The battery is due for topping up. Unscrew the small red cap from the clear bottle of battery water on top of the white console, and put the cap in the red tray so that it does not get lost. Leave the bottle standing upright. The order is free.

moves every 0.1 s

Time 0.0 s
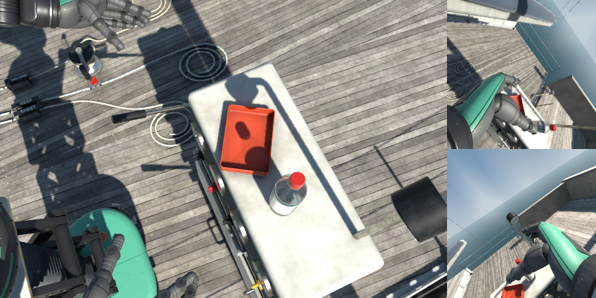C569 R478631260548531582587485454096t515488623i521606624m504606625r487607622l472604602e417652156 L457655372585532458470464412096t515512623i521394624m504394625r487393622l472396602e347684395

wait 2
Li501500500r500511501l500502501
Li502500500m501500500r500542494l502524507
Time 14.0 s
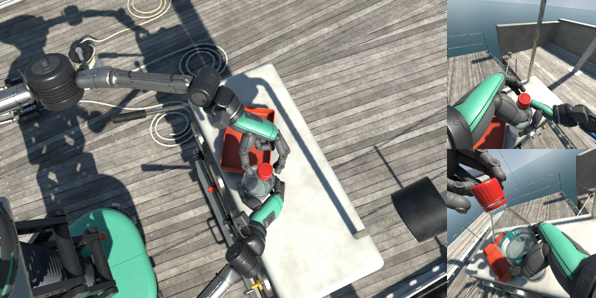C569 R523735317472550582595500532060t516505624i520579625m504582625r487583622l472578609e450717212 L523698313508578438401500487045t515483624i524423625m506423625r490460566l479461560e412678356

Rt500530497i500483497m501490498 L501499499t500489500i499511500m500511500
L501499499500501500500t500496500i499502500m500501500
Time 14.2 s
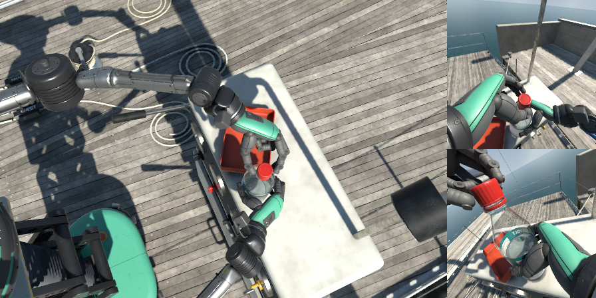C569 R523735317472550582595500532061t515505624i520579625m504582625r486583622l472578609e450717212 L523698313508578438401500487032t515477624i523430626m506430625r490460566l479461560e412678356

Lt500489498i500505499m500504499r500499498l500500498
Rt501529497i500484497r501496500 Lt501481494i499508497m500506497r500500497l501500497
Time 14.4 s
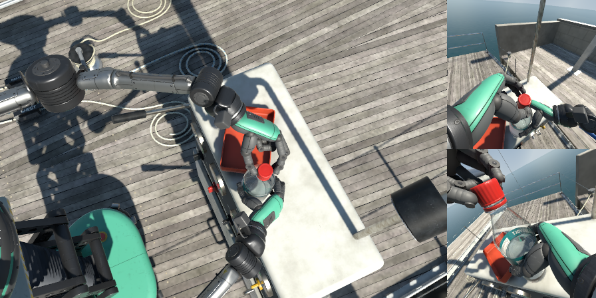C569 R523735317473550582595500532061t515505624i521579625m504582625r486583622l472578609e450717212 L524698313508578437401500488030t515475624i524429625m506429625r490460565l478461559e413677355

L499498500500499500500t502473492i499514497m500513496
L499498500500496500500t502476492i499514496r500500497l501499497
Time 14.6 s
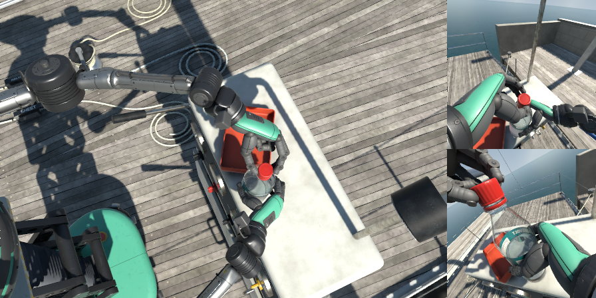C569 R523735317472550582595500532061t516505624i521579625m504582625r487583622l472578609e450717212 L524698313508578438401500486028t515473624i524430625m506431624r490460563l479461557e413677355

R499498499500501500500 L498499500500492500500i498515497r500500497
R499499499500503500500 L497499499500485500500l500500498e491494516
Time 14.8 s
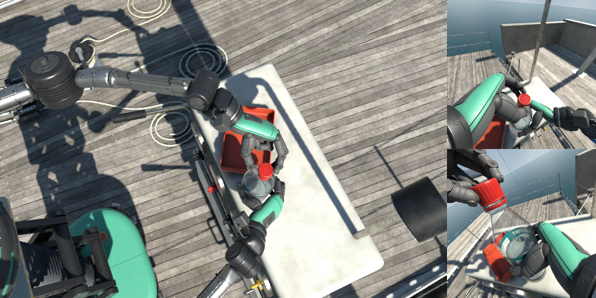C569 R523735317473550582595500531061t516505624i521579625m504582625r487583622l472578609e450717212 L524698313513578438402500479027t515473624i524430625m506431624r490460561l479460555e412677357

R499498500500504500500 L496499499500476500500m499511496r500500497l500500498
R499498500500505499500 L495499498500470500500l500500498
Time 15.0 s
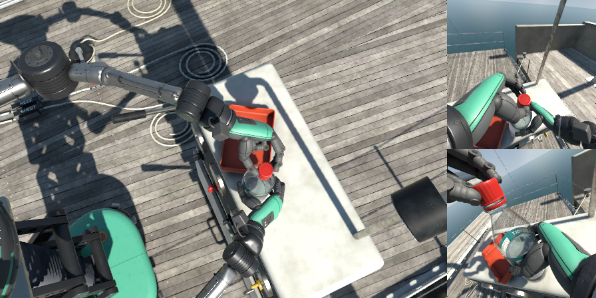C569 R523735317476550583596501528061t516505624i521579625m504582625r487583622l472578609e450717211 L523698313525578443408500460027t514473624i524430626m506431624r490460560l479460554e409675361

R500498499500507499500 L495500497500465501500e498490502
R500498499500507500500 L496499496500462501500t504477492r500499498l500499498
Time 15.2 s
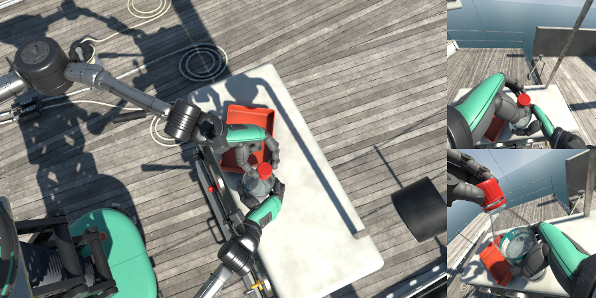C569 R523735317481550584597500522061t515505624i521579625m504582625r487583622l472578609e450718210 L523698313539578451422500437027t514473624i523430626m506431624r490460559l479460553e409673362

R500498499500507500500 L497499495500460500500
R500498499500507500500 L498499495500460500500
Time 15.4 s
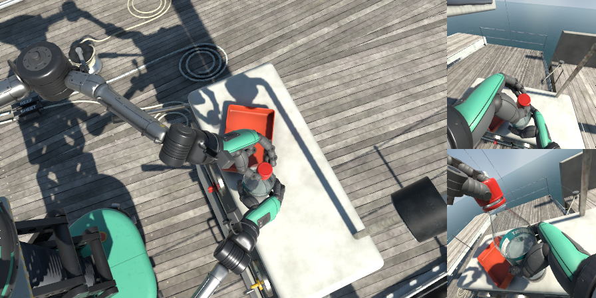C569 R524735317484550585598500519061t515505624i521579625m504582625r487583622l472578609e449718209 L523698313549578461438500422027t514473624i523431626m506431624r490459558l479459552e411671358

R499498499500507500500e498502497 L498500494500461500500t505477492r499499499l500499499
R499497500501506500500 L498499494500463501500
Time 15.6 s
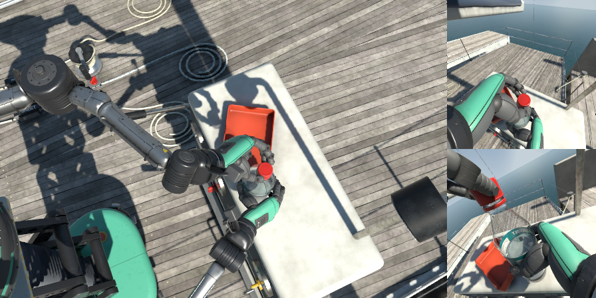C569 R524735317489550586599500512061t516505624i521579625m504582625r487583622l472578609e449719209 L523698312560577480469500405027t513473624i523431626m506431624r490459557l478459551e415670350

R499497500501505500500 L498499495500466501500
R499498500500505500500 L498500496499473501500t503488497i499507498m500506498
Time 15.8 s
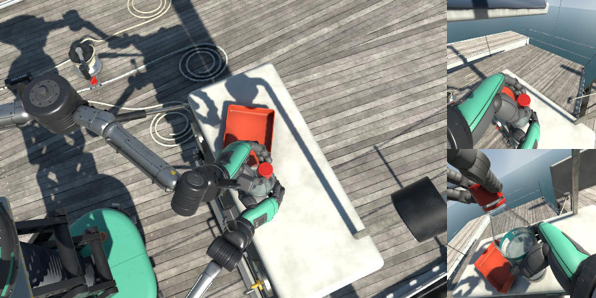C569 R524735317492550586600500509061t516505624i521579625m504582625r487583622l472578609e448720209 L523698312563577495492501400027t513473624i523431626m506431624r490458557l478458551e419669338

L498501497499482501500t501500500i500499500m500500501r501500500l500501500
L498501498500490501500t500501500m500499500
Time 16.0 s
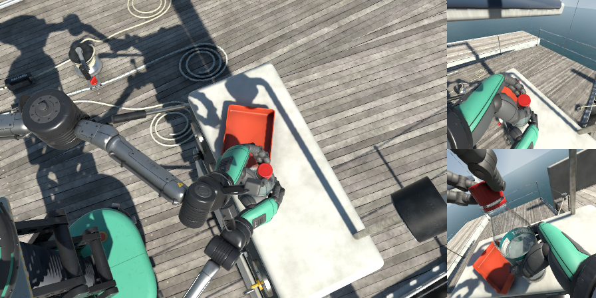C569 R524735317494550586600500507061t515505624i521579625m504582625r487584622l472578609e447721209 L523698311563578502503500400030t513475624i523430625m506430625r490458557l478459551e420669330

L499500499500497500500t501501500i500498500m500498500
L499500500499502500500t501501500i500498500m500498500
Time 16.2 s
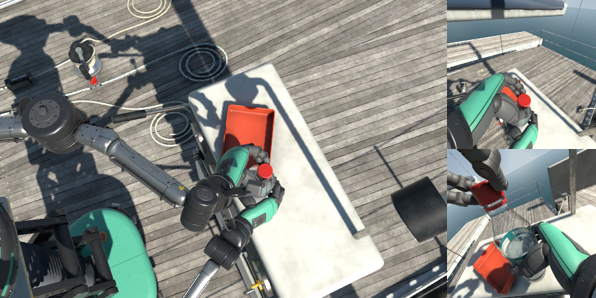C569 R524735317494550586600500507061t515505624i521579625m504582625r487584622l472578609e447721209 L523698311563577503504500400031t513476624i524430626m506429625r491458557l478459551e420669328

L499500502499506500500t501502500i500497500m500497500e498498516
R499498500500498500500 L499500503500516500500t501508500i500494500m500493500r499500503l501500501
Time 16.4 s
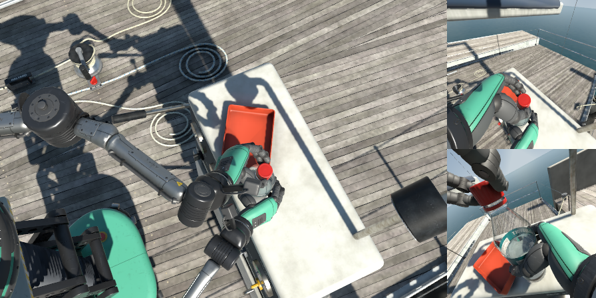C569 R524735317493550586600500507061t515505624i521579625m504582625r487584622l472578609e447721209 L523698311563577498497500400035t513477624i524427626m506427625r491458557l478459551e420668331

R499499500500495500500 L500499504500528500500t501507500m500494500r499501504l501501505
R500498500500493499500 L500498506500538500500m500497501e483502559
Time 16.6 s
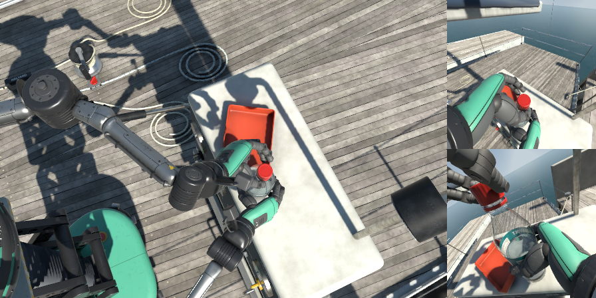C569 R524735317490550586599500512061t515505624i521579625m504582625r487584622l472578609e448720209 L523698312560578483473500404044t514482624i524424626m506423625r490459560l479460554e418669341

R499499499500492500500 L500499506499545500500r500501505l500501503e477505558
R499498499500492500500 L500499505499546500500t501500501r500501505l500500502e479509546
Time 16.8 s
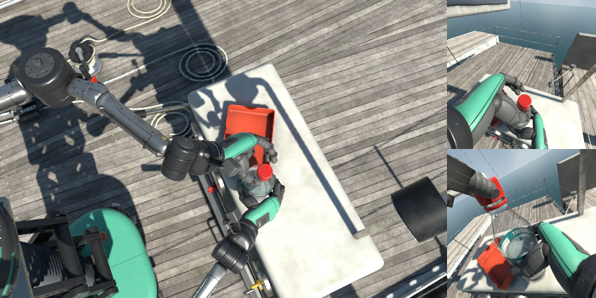C569 R524735317486550586599500516061t515505624i521579625m504582625r487584622l472578609e449718208 L523698312554578468450500414045t514483624i524423626m506423625r490460561l479460556e413670354

R499498499500492500500 L501498504499543499500l500500502e484509531
R500499499500493500500e506493502 L503499503500540499500e490508517
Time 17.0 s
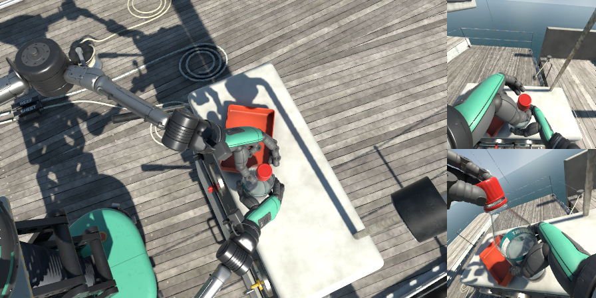C569 R523735317481550584597500522061t515505624i521579625m504582625r487584622l472578609e450716209 L523699313541578453425499434045t515483625i524423626m506423626r490460565l478460557e410672361

R501497499500494500500 L504497503500538499500l500500502
R500498499500494500500 L504498502499535499500
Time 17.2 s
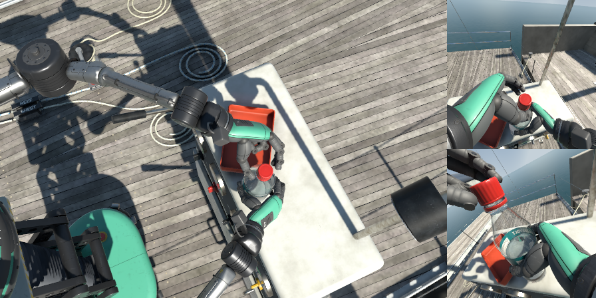C569 R523735317476550583596500528061t515505624i521579625m504582625r487584622l472578609e452715209 L523698313522578442407499463045t515483625i524423626m506423626r490460565l478460558e409673362

R499498499500495500500 L503499501499528499500e509507485
R499498499500497500500 L501498500499519499500l501500501
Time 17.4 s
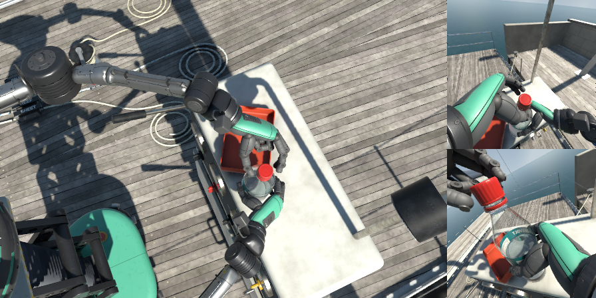C569 R523735317473550582595500531061t515505624i521579625m504582625r487584622l472578609e452715210 L524698313511578438402499481045t515483625i524423626m506423626r490460565l478460559e411675359

R499498499 L500498500500510499500
hold
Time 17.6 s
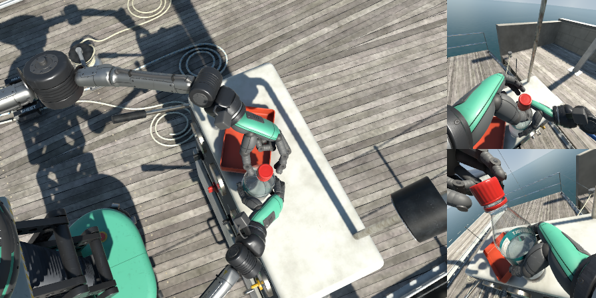C569 R523735317472549582595500532061t515505624i521579625m504582625r487584622l472578609e452715210 L524698313508578438401500486045t515483625i524423626m506423626r490460566l479461559e412675356

hold
hold
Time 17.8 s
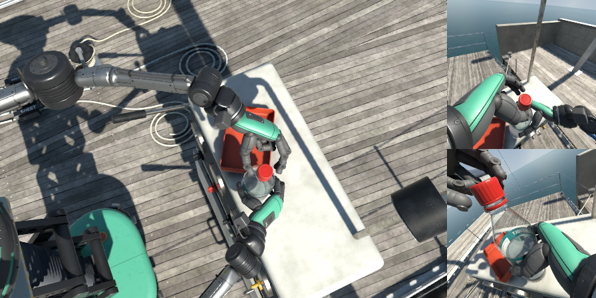C569 R523735317473549582595500532061t515505624i521579625m504582625r487584622l472578609e452715210 L523698313508578438401500487045t515483625i524423626m506423626r490460566l479461559e412675356

L500499499t500498500i500501500m500502500
R500498499499499500500 L500500498500501500500t500492500i500507500m500507500
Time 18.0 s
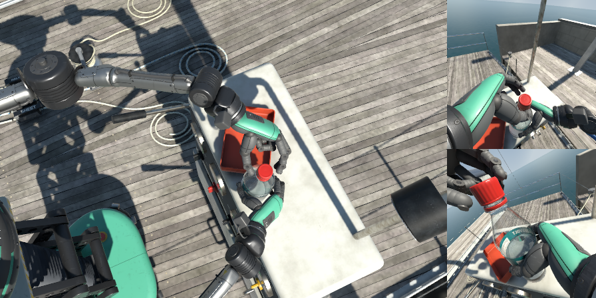C569 R523735317472550582595500532061t515505624i521579625m504582625r487584622l472578609e452715210 L524698313508578438401500487043t515482625i524423626m506424626r490460566l479461559e413675356

Lt500487500i500512500m500512500
R500498500500500500500 Lt500487500i500513500m500513500
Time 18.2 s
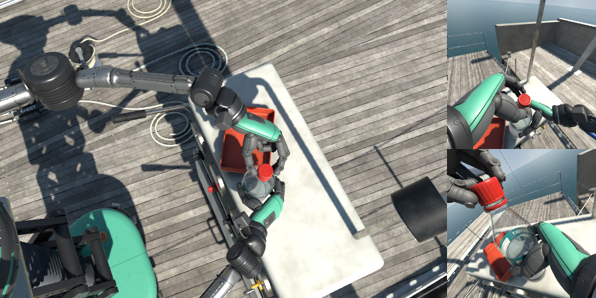C569 R523735317472550582595500532061t515505624i521579625m505582625r487584622l472578609e452715211 L524698313508578438401500488030t515476625i524430626m506431626r490460566l479461559e413676355

L499499499t500496499i500502499m500502499
L499499499500498500500t501486496i499505498m500504497r500499498l500500499
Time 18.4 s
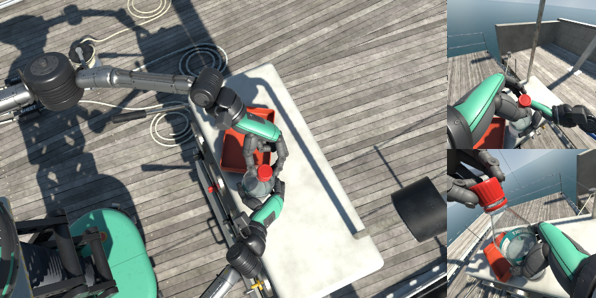C569 R523735317472550582595500532061t515505624i521579625m505582625r487584622l472578609e452715211 L524698313508578438401500487030t515476625i524431626m506432626r490460566l479461559e413676355

R499498499500501500500 L498499499500494500500t503476491i498509496m500508495r500500497l500500497
R499498499500502500500 L498499500500489500500t503473490i498513496m500512495
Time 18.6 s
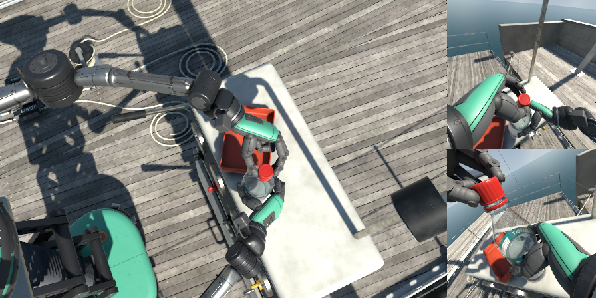C569 R523735317473550582595500532061t515505624i521579625m505582625r487584622l472578609e452715210 L524698312510578438401500484028t515474624i524430625m506431625r490460564l479460558e412675357

R499499500499504500500 L497499500500481500500t503473491i498515496m500514495r500500497
R499499500499505500500 L495499498500473500500r500500497l501499498
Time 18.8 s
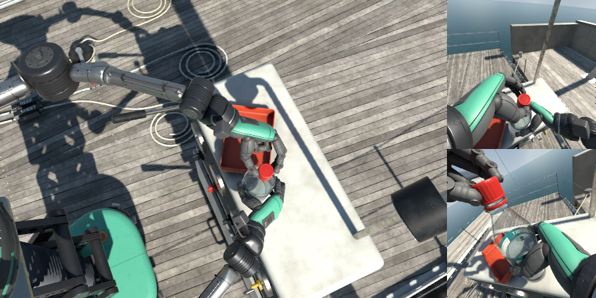C569 R523735317475550583596500529061t516505624i521579625m505582625r487583622l472578609e452715210 L524698312518578440404500471027t514473624i523430625m506431625r490460562l479460557e410674360

R499498499500506500500 L494499497500466500500l501499498e496488507
R499498499500507500500 L495499496500462500500t504474491r500500497l501499498
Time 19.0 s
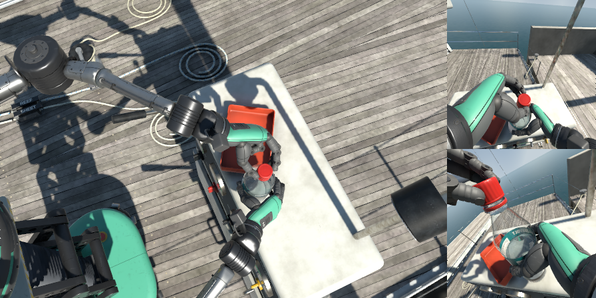C569 R523735317479550584597500524061t515505624i521579625m505582625r487584622l472578609e452715209 L523698312536578449418500443027t514473624i523431625m507431625r490460560l479460555e409671362

R500498499500507500500 L497498495500461500500l500500498
R500499499500506500500 L498499495500461500500t505473491r500499497l500500498
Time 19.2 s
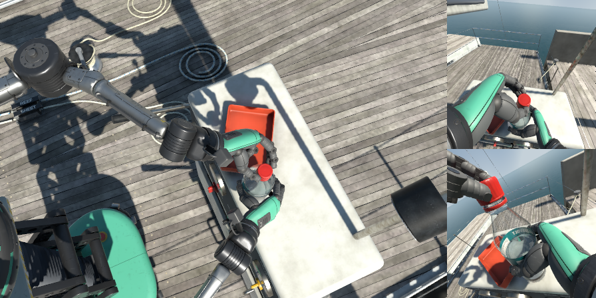C569 R524735317484550585598500519061t515505624i521579625m505582625r487584622l472578609e451715208 L523698312549578461438500422027t513474624i523431625m507431625r490460559l479459554e410669359

R500499500500506500500 L498499495500461501500
R499498500500507500500 L498499495500461501500t506473491l500499498
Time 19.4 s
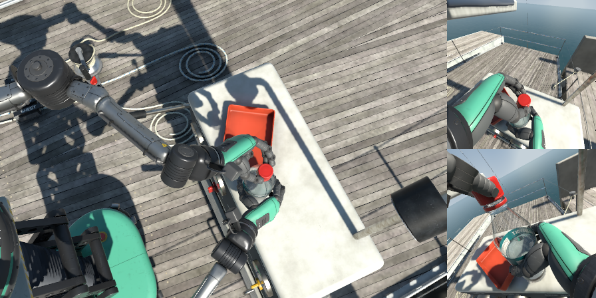C569 R524735317488550586599500514061t515505624i521579625m505582625r487583622l472578609e450716207 L523698312558578476462500407027t513474624i523432625m507431625r490459558l479459553e414668352

R499498500500507500500 L498499495500464501500e517494446
R499498500500505500500 L498500495500469501500t507473491r500499499e512495446
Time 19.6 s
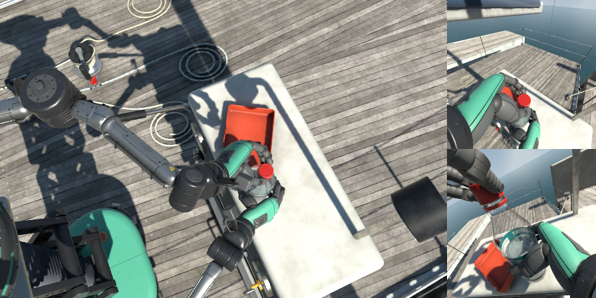C569 R524735317492550586600501509061t516505624i521579625m505582625r487583622l472577609e449717207 L523698311563577492487500401027t514474624i523431625m507432625r490459557l478459552e418667340

R499498500500503499500e499503500 L498500496499478500500
R499498500500502499500e499501499 L498500497499486500500
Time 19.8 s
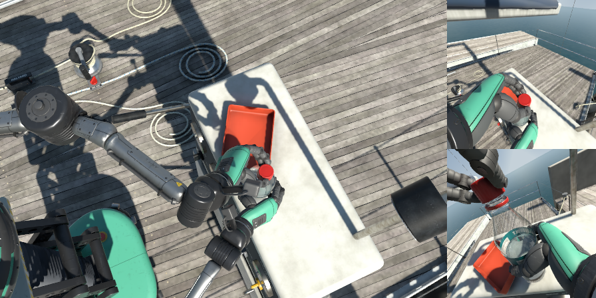C569 R524735317494550586600500507061t516505624i521579625m505582625r487583622l472577609e449718207 L523698311564577500501500400027t516474624i523431625m507432625r490459557l478459551e420666331

L499497499500493501500m499512496r499499499
R499498500500501500500 L499496500
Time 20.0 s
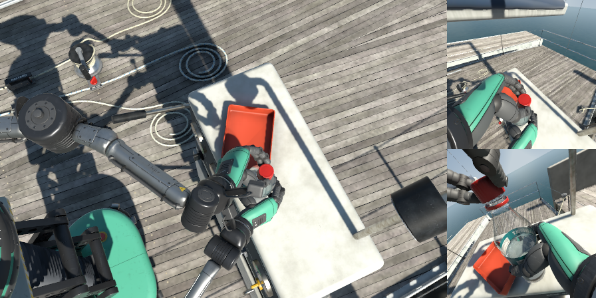C569 R524735317494550586600500507061t516505624i521579625m505582625r487583622l472577609e449718207 L523697311563578503505500400027t516474624i523431625m506432625r490458556l478459551e420666327

L499494500
L499493500
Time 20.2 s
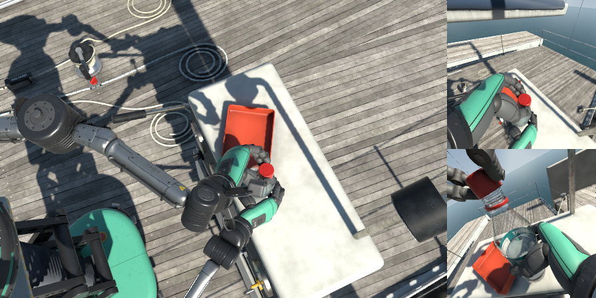C569 R524735317495550586600500506061t516505624i521579625m505582625r487583622l472577609e449718207 L523696311563578503504500400027t517474624i523431625m506433625r490458556l478458551e420666326

Lt501472490r500499500
Rt500528498m500490498r501496499l500498501
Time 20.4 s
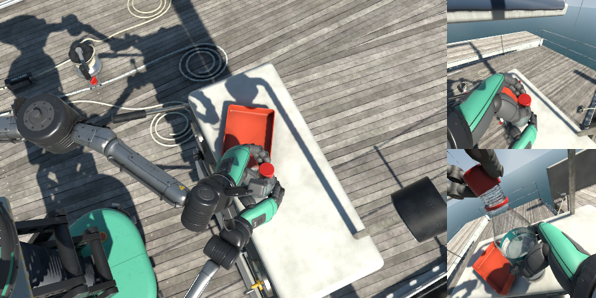C569 R524735317495550586600500506061t516505624i521579625m505582625r487583622l472577609e449718207 L523695311563578503504500400027t517474624i523431625m506433625r490458556l478458551e420665326

hold
hold
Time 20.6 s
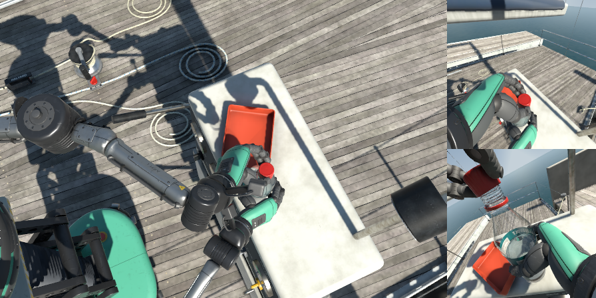C569 R524735317495550586600500506061t516505624i521579625m504582625r487583621l472577610e449718207 L523695311563578503504500400027t516474624i523431625m506433625r490457556l478458551e420665326

L499491500
Rl501500500 L497484501
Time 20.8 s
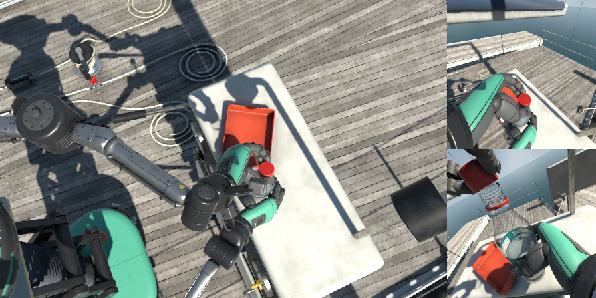C569 R524735317495550586600500506061t516505624i521579625m504582625r487583621l472577610e449718207 L523693311563578503505500400027t516474624i523431625m506433625r490457556l478458551e420665326

L491483510500503500500
R500498500 L485487522500506500500
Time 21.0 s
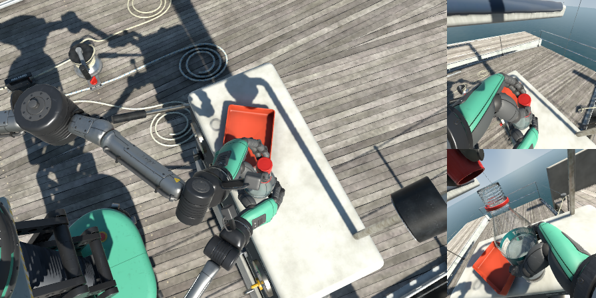C569 R524735317495550587600500506061t515505624i521579625m504582625r488583621l472578610e449718207 L522691312563578502503500400027t516474624i523431625m506433625r490457556l478458551e419663330

R502499500 L480500533500509501500
R506499499499500500500 L478514538500512501500e481505564
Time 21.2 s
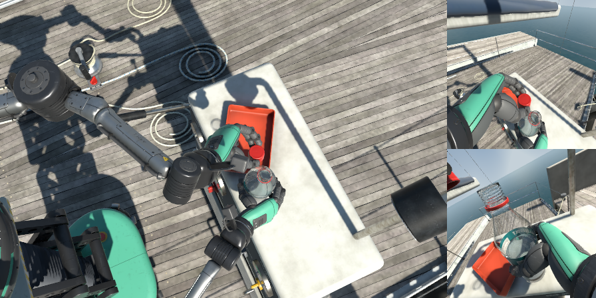C569 R525735317495550586600500506061t515505624i521579625m504582625r488583621l472578610e449718208 L517691321562578497494500400027t516474624i523431625m506433625r490457556l478458551e417663343

R511499497498501500500 L481527538500514502500t501473491e476511560
R516499495498502499500 L486534535500515502500e476516550
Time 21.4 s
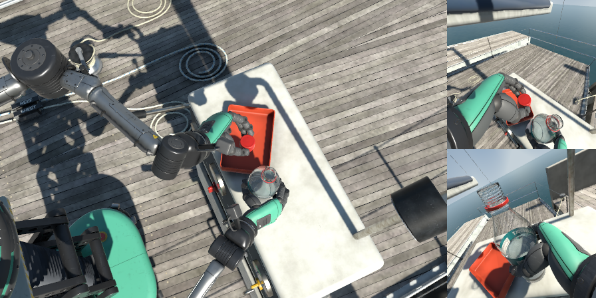C569 R527735316495551586600500506061t515505624i521579625m504582625r488583621l472578610e450717208 L514696327561579492486500401027t516474624i523431625m506433625r490457556l478458551e412665356

R521498493498503499500 L492539530500515502500e476518540
R524498492497504499500 L498543527501514502500e480520529
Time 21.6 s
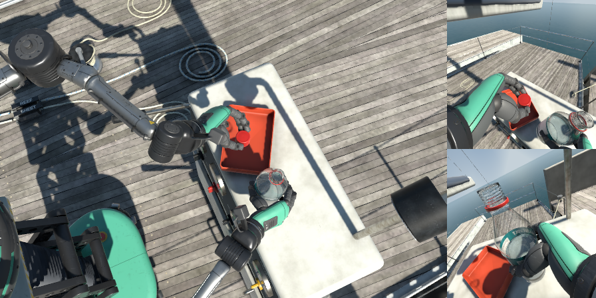C569 R533735315498553585600500503061t515505624i521579625m504582625r488583621l472578610e451716210 L512707335558580484472500404027t515474624i523431625m506433625r490457556l478458551e407669365

R525497493497504499500 L504543524501513501500e486520519
R524503493497504500500 L508547521500513501500e489521513
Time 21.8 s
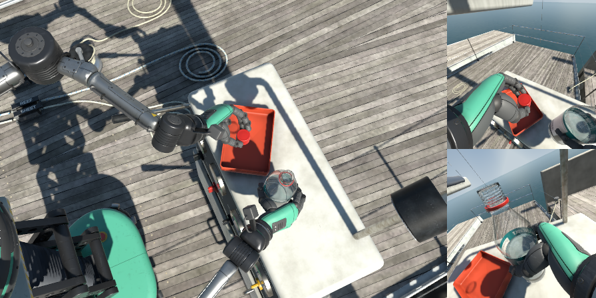C569 R539736313501555584600499500061t515505624i521579625m504582625r488583621l472578610e453714212 L513717340555581479463500407027t515474624i523431625m506433625r490457556l478458551e403674369

R520505495498503499500 L512546517500512501500e495520505
R514506496498502499500 L515545514500510501500e501520497
